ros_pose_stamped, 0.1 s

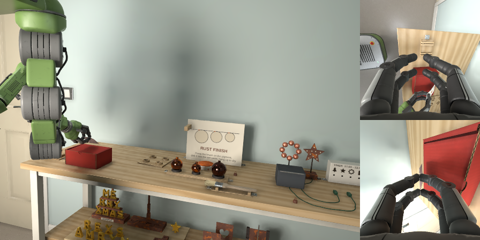R 582 -29 146, 87 -10 -49, -49 6 -87, 0, tips 19 -6 145, 18 5 145, -18 6 146, -18 -5 146. L 525 209 222, 27 0 -96, 96 -2 27, 11, tips 18 13 147, 18 -13 146, -18 -13 146, -18 13 147. Base. Camera -642 -789 477, 96 21 -16, 22 -97 5
right_pose: {position: {x: 0.5820, y: -0.0292, z: 0.1464}, orientation: {x: -0.574, y: 0.644, z: -0.377, w: 0.337}}
right_gripper: {position: 0.0000}
right_thumb: {thumb_x: 0.0186, thumb_y: -0.0060, thumb_z: 0.1455}
right_index: {index_x: 0.0184, index_y: 0.0051, index_z: 0.1454}
right_middle: {middle_x: -0.0184, middle_y: 0.0062, middle_z: 0.1456}
right_ring: {ring_x: -0.0184, ring_y: -0.0048, ring_z: 0.1463}
left_pose: {position: {x: 0.5251, y: 0.2090, z: 0.2218}, orientation: {x: 0.707, y: 0.693, z: 0.098, w: 0.096}}
left_gripper: {position: 0.0108}
left_thumb: {thumb_x: 0.0184, thumb_y: 0.0135, thumb_z: 0.1466}
left_index: {index_x: 0.0184, index_y: -0.0133, index_z: 0.1464}
left_middle: {middle_x: -0.0184, middle_y: -0.0135, middle_z: 0.1461}
left_ring: {ring_x: -0.0184, ring_y: 0.0134, ring_z: 0.1466}
base: {forward: 0.0000, left: 0.0000, turn_left: 0.000}

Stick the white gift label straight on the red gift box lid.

right_pose: {position: {x: 0.5786, y: -0.0294, z: 0.1275}, orientation: {x: -0.576, y: 0.648, z: -0.374, w: 0.331}}
right_thumb: {thumb_x: 0.0186, thumb_y: 0.0062, thumb_z: 0.1395}
right_index: {index_x: 0.0184, index_y: -0.0086, index_z: 0.1387}
right_middle: {middle_x: -0.0184, middle_y: -0.0104, middle_z: 0.1371}
right_ring: {ring_x: -0.0184, ring_y: 0.0141, ring_z: 0.1363}
left_pose: {position: {x: 0.5536, y: 0.1522, z: 0.2027}, orientation: {x: 0.716, y: 0.689, z: 0.077, w: 0.077}}
left_gripper: {position: 0.0107}
left_thumb: {thumb_x: 0.0184, thumb_y: 0.0136, thumb_z: 0.1466}
left_index: {index_x: 0.0184, index_y: -0.0140, index_z: 0.1467}
left_middle: {middle_x: -0.0184, middle_y: -0.0138, middle_z: 0.1462}
left_ring: {ring_x: -0.0184, ring_y: 0.0130, ring_z: 0.1462}
base: {forward: -0.0001, left: -0.0001, turn_left: 0.000}
